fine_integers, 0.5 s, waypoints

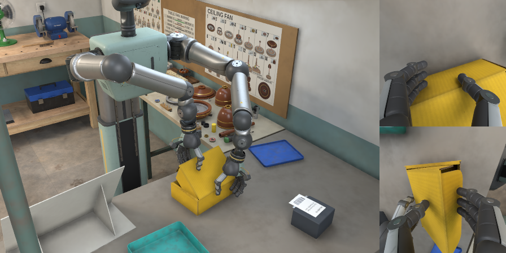R 495 14 955, 12 1 -99, -99 -9 -12, 55, tips 0 -37 145, 23 36 146, 0 36 147, -23 36 146. L 624 93 859, -4 -25 -97, -18 -95 25, 62, tips 0 40 145, 23 -39 147, 0 -39 147, -23 -39 147. Base. Camera 1515 -747 1834, -70 52 -48, 59 80 0
49535,1357,95532,-22525,20568,-1337,5534,0,-3676,14480,2303,3578,14619,0,3628,14662,-2303,3643,14644,62390,9340,85933,28747,-2728,-266,6184,0,4044,14492,2303,-3889,14682,0,-3909,14686,-2303,-3910,14656,0,0,0

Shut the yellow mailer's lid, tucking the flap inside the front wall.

50839,1477,94745,-22880,20873,-659,5421,0,-3763,14479,2303,3570,14720,0,3493,14658,-2303,3270,14643,62386,9351,85904,28745,-2744,-276,6217,0,4073,14495,2303,-3859,14682,0,-3909,14713,-2303,-3931,14659,9,-3,-1
